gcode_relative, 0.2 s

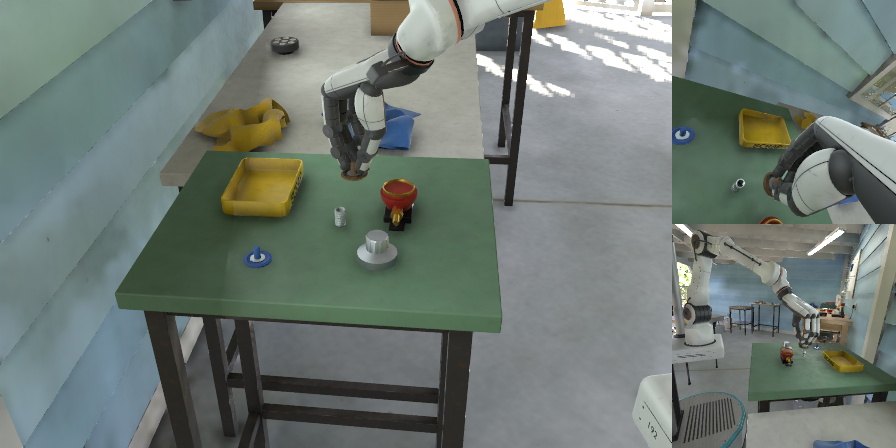R 477 -493 951, 2 -3 -100, 63 -78 4, 3, tips 21 54 176, 30 80 178, 6 77 178, -18 74 172, -39 76 155. Camera 602 472 1458, -8 -84 -54, -99 12 -4

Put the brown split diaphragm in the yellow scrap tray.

G91 G1 X46.5 Y-15.7 Z-1.3 A0.0 B0.0 C1.8 S0.0
